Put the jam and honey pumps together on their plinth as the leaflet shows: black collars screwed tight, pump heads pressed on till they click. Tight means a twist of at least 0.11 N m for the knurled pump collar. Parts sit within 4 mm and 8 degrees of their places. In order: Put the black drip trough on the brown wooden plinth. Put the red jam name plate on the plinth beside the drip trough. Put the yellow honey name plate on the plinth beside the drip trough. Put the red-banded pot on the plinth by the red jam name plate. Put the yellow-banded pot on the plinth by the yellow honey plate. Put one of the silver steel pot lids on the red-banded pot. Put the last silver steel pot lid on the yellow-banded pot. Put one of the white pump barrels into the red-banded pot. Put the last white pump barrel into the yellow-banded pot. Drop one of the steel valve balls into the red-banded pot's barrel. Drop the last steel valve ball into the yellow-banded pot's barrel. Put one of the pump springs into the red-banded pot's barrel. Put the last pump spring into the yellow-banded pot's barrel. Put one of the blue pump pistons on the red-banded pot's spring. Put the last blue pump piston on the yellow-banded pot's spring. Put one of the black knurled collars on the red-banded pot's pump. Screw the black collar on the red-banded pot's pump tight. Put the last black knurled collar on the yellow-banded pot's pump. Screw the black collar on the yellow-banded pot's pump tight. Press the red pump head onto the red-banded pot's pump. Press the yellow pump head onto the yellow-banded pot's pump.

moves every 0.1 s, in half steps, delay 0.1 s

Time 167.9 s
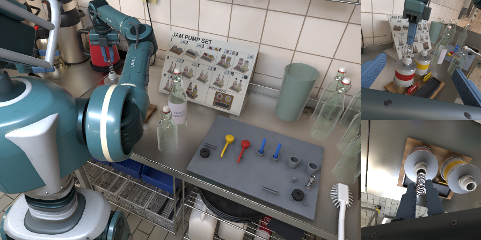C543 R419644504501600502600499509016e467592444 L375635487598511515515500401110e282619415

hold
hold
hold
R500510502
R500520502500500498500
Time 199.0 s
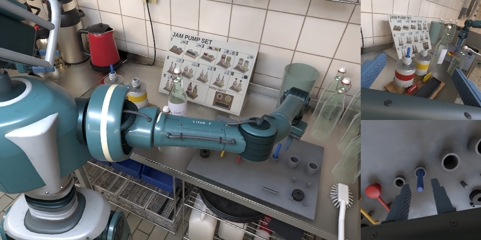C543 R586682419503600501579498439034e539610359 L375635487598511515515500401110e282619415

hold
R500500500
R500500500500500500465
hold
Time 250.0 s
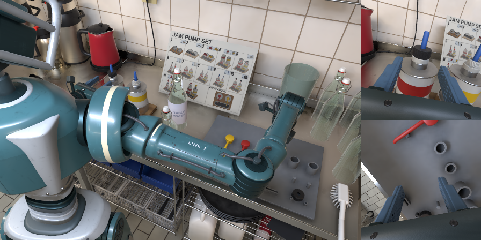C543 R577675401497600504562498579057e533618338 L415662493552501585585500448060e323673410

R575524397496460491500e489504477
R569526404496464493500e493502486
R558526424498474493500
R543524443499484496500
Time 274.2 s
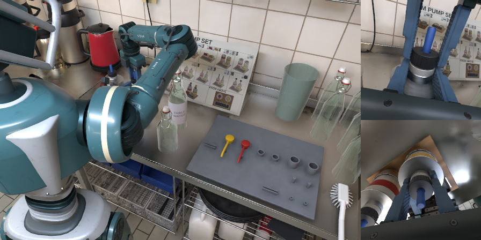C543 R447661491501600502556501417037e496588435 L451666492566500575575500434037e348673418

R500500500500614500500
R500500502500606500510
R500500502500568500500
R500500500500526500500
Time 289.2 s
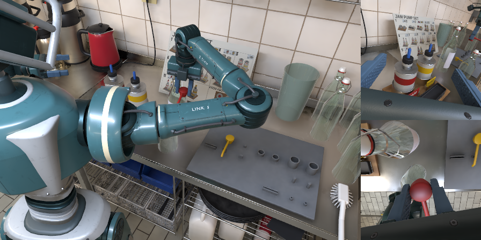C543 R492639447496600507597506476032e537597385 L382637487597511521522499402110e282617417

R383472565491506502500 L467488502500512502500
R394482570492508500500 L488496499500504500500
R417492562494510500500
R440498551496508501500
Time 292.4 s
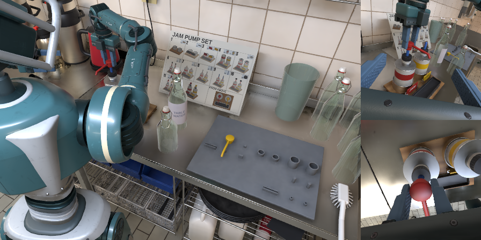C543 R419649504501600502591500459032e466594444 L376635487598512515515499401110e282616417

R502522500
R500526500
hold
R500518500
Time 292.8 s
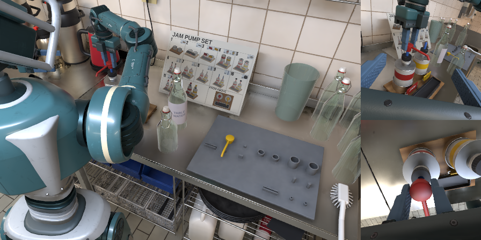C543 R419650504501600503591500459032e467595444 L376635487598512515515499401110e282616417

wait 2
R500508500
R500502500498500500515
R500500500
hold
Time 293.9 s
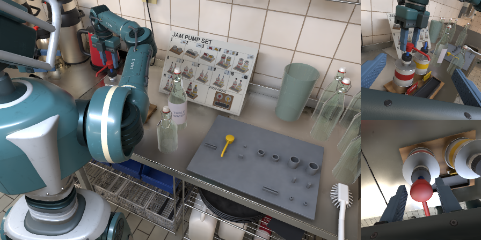C543 R419650504501600502591500459047e466594444 L376635487598512515515499401110e282616417

R529420493504502499500
R559426486507506496500
R600456480508512492500
R626490476508514492500
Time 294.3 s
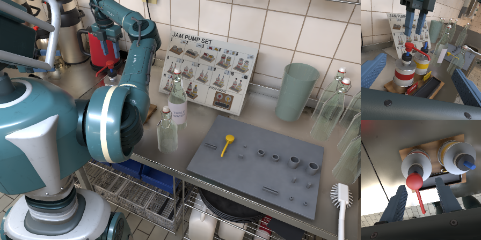C543 R428634503503600506590500456047e478585441 L375635487598512515515499401110e282616417

R636512474506514493500
R637518472503512495500e606496455
R634522474497510495500
R630524475492508498503
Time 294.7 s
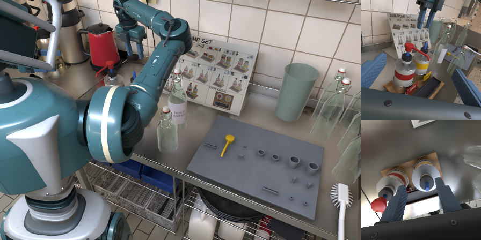C543 R456636498509599510585498448047e501585431 L376635487598512515515499401110e282616417

R619526478489506501500
R606526481489506503500
R580520487491504504500
R565518487491502502500
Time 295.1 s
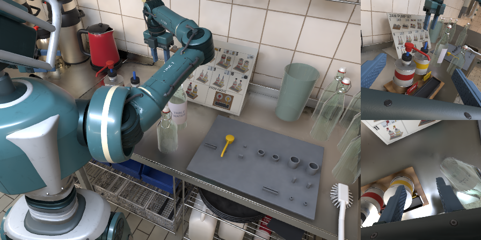C543 R480641494508600502583495444050e512589425 L376635487598512515515499401110e282616417

R577522482491504502500
R601530474489506501500
R617538461492508500500
R615542453494510499503e548516450
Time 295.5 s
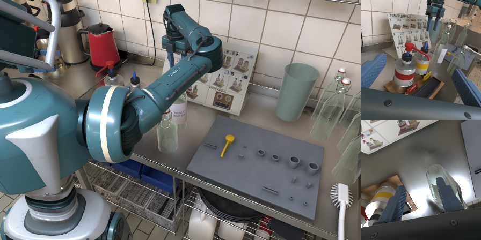C543 R498647490506600495581492442050e519593418 L376635487598512515515499401110e282616417

R593538451499510496500
R566530457504510493500
R548528458506510493500
R545530453506506493500
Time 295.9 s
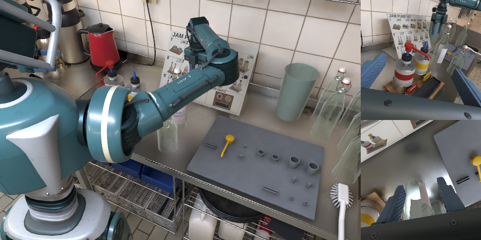C543 R516654480509599495576490436053e528596407 L376635487598512515515499401110e282616417

R555542436505500495500
R566554420507494498500
R563558415506488501500
R551552422503482505500
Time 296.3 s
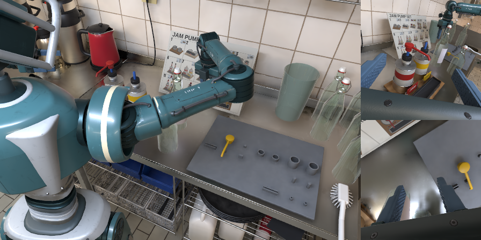C543 R529663466512599500577491437053e536601389 L376635487598512515515499401110e282616417

R536540439500482506500
R529534452500484506500
R535542443500480508500
R543552428500476510500
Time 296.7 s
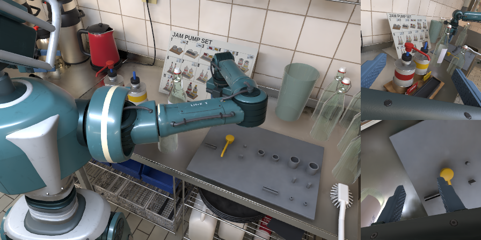C543 R536672454507600502585495447053e539606376 L376635487598512515515499401110e282616417

R542552432500480508500
R532542448501488504500
R517524471500494502500
R507508489
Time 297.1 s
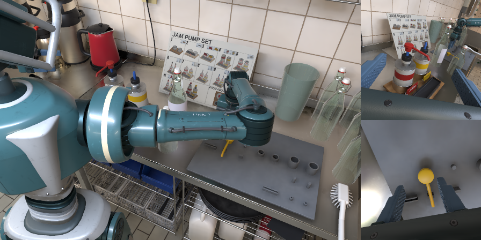C543 R544682441502600502591499458053e540608366 L376635487598512515515499401110e282616417

hold
hold
R500524500
R502546500
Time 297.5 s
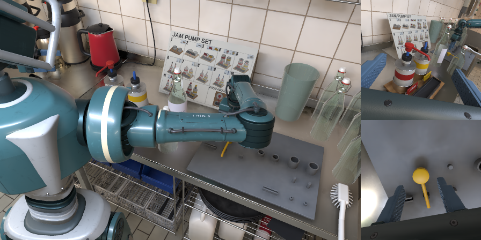C543 R545684441502600502591499459053e540608367 L376635487598512515515499401110e282616417

R502554500
R500548500
R500542500
R502536500500500498500
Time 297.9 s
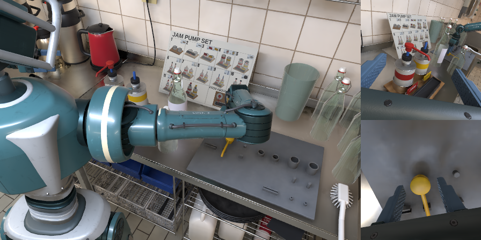C543 R545695441501600501591500459053e540609371 L376635487598512515515499401110e282616417

R502522500
R500508500
hold
R500500500500500500460
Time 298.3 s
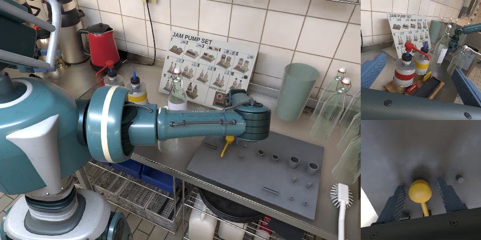C543 R545698441502600501591499459053e540609372 L376635487598512515515499401110e282616417

R500500500500500500460
R500500500500500500460
R500500500500500500460
R500500500500500500466
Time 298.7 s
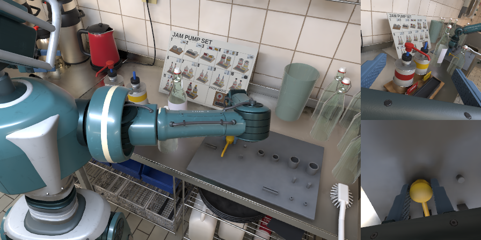C543 R545698441502600502591499459033e540609372 L376635487598512515515499401110e282616417

hold
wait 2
R500468500
R496434501
R481404501501496502500
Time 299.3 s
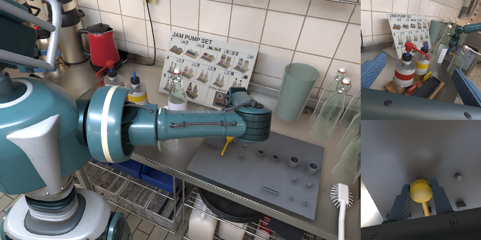C543 R545693441502600502591499459032e540609371 L376635487598512515515499401110e282616417

R464392505501492502500
R435390511503486505500
R410396513505480505500
R396402513505476505500
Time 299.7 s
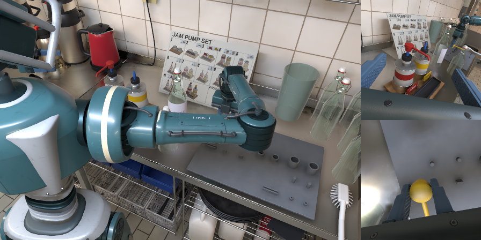C543 R532669443500600505595502467032e540608364 L376635487598512515515499401110e282616417

R391404514503476505500
R387408515503476505500
R389416513503478505500
R409434510501484504500e497474545 Le498500500
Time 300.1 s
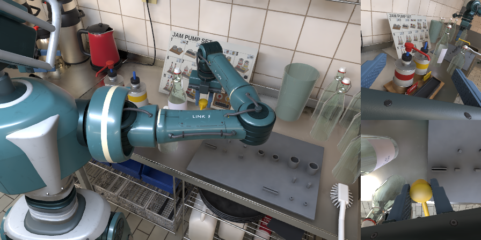C543 R510649445497600508599504483032e540605370 L376635487598512515515499401110e282616417

R428452507500490502500e496474540
R434458508500494502500e494472542
R424460514e491468551
R404460529498506501500e480454580
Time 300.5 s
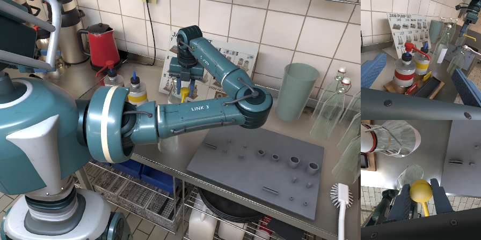C543 R495640446496600507599505488032e538599379 L376635487598512515515499401110e282616417

R391464541495516503500e469450597
R404476544495522503500e465456588
R428490540497524503500e466466570 Le500494502
R439500545498526501500
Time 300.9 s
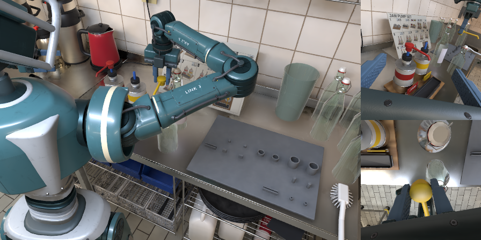C543 R475635454495600505596506474032e532590398 L375635487598512515515499401110e282616417

R435504554498526501500
R426512574496524499500
R422516590497520497500
R437516579497512495500
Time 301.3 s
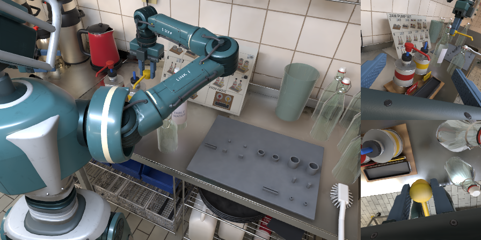C543 R462636466496600503591505459032e524586410 L376635487598512515515499401110e282616417

R458516562
R466520562501498496500
R463524573501496494500
R461528575500496494500
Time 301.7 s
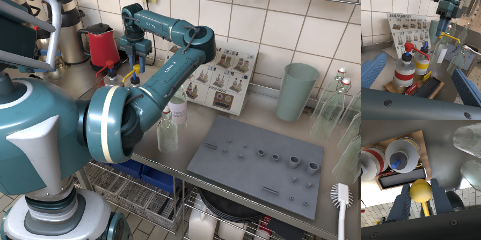C543 R451641482499600502590502457032e506586428 L376635487598512515515499401110e282616417

R467528564501496496500
R483518537
hold
hold
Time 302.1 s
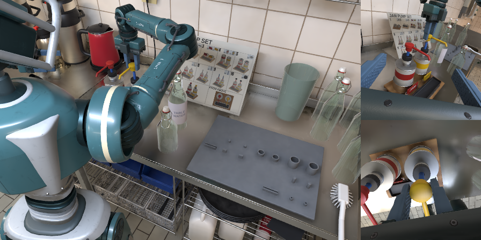C543 R446645491501600502591500459032e498588434 L376635487598512515515499401110e282616417

hold
R502510500500500498500
R502518500
R502520500
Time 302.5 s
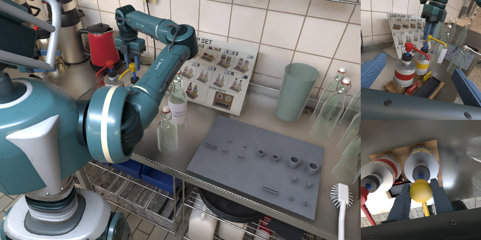C543 R446647491502600503591500459032e498589434 L376635487598512515515499401110e282616417

R500514500
R500508500
hold
hold
R500508500
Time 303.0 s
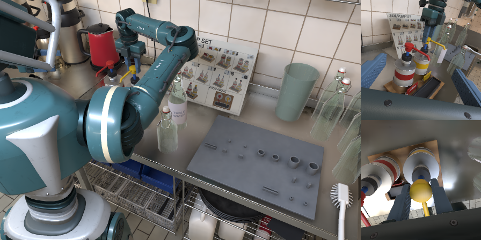C543 R446648491501600503591500459032e498590434 L376635487598512515515499401110e282616417

R500514500
R500518498498502500500
R502520499e498500501
R502524500
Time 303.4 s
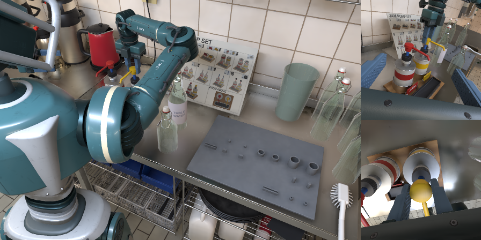C543 R446649491501600503591500458032e498590434 L376635487598512515515499401110e282616417

R502526500
hold
hold
R502508499
R502502499498500500515
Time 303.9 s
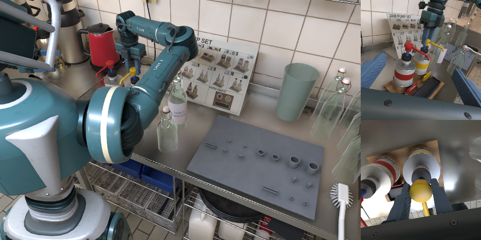C543 R446650491501600503591500458032e498590434 L376635487598512515515499401110e282616417

R502500500
hold
hold
hold
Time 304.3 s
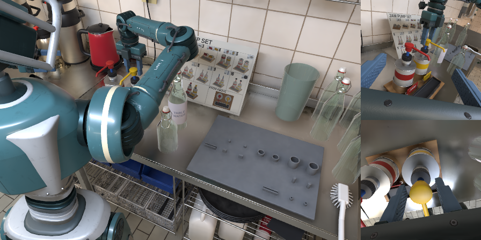C543 R447650491502600502591500458047e498590434 L376635487598512515515499401110e282616417

hold
R500476500
R499450498500500500508
R492434490
R489434479500498500516
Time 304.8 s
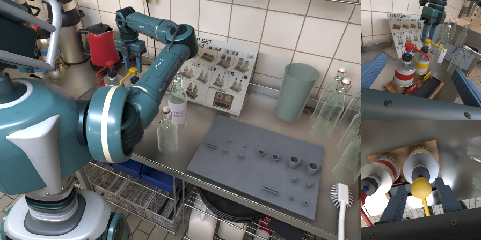C543 R446644491502600502591499458055e498586433 L376635487598512515515499401110e282616417

R483442469
R481454462500500500516
R479464460
R481468462
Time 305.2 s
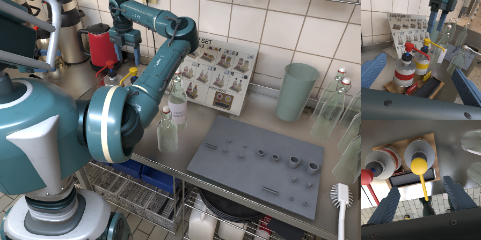C543 R443633484502600503591499459080e499581431 L376635487598512515515499401110e282616417

R487480476
hold
R500500500
hold
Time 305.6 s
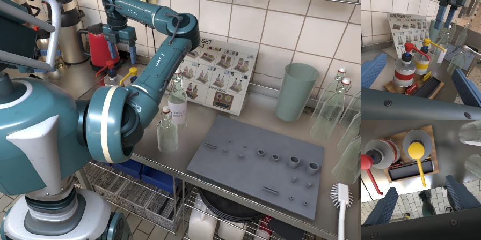C543 R441629480502600503591499458080e499579430 L376635487598512515515499401110e282616417

hold
hold
hold
hold
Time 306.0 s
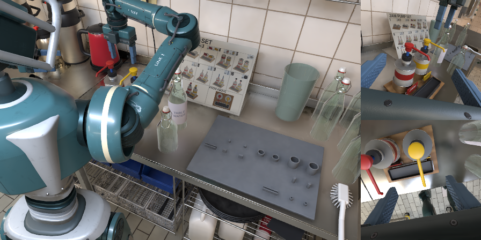C543 R441629480502600503591499458080e499579430 L376635487598512515515499401110e282616417

hold
hold
hold
hold
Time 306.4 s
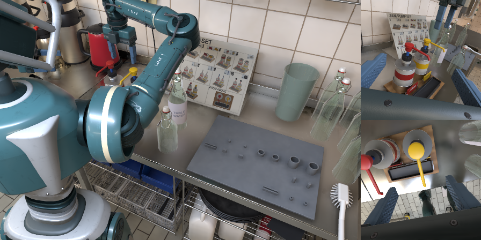C543 R441629480502600503591499458080e499579430 L376635487598512515515499401110e282616417

done
